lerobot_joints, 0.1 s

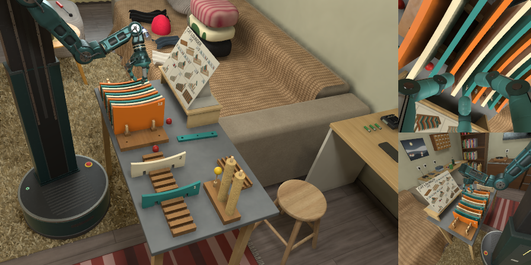R joints -84 25 88 -42 -109 -105, 199 420 1024, -1 0 -100, -99 13 1, 34, tips 0 -25 152, 22 12 153, -22 13 153. Torso joints 838. Base. Camera 1498 -327 2014, -55 51 -66, 60 79 11
{"j1.pos": -83.8, "j2.pos": 25.2, "j3.pos": 88.1, "j4.pos": -42.4, "j5.pos": -108.6, "j6.pos": -104.5, "grip.pos": 23, "thumb_x.pos": 0.0, "thumb_y.pos": -25.3, "thumb_z.pos": 152.3, "index_x.pos": 21.6, "index_y.pos": 12.5, "index_z.pos": 152.8, "middle_x.pos": -22.1, "middle_y.pos": 12.7, "middle_z.pos": 152.6, "t1.pos": 838.3, "forward.pos": 0.0, "left.pos": 0.0, "turn_left.pos": 0.0}

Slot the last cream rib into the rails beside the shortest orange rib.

{"j1.pos": -84.3, "j2.pos": 25.2, "j3.pos": 88.3, "j4.pos": -42.7, "j5.pos": -108.9, "j6.pos": -104.3, "grip.pos": 23, "thumb_x.pos": 0.0, "thumb_y.pos": -24.8, "thumb_z.pos": 152.3, "index_x.pos": 21.1, "index_y.pos": 12.2, "index_z.pos": 152.8, "middle_x.pos": -22.3, "middle_y.pos": 12.6, "middle_z.pos": 152.6, "t1.pos": 838.3, "forward.pos": 32.2, "left.pos": 0.0, "turn_left.pos": 0.1}
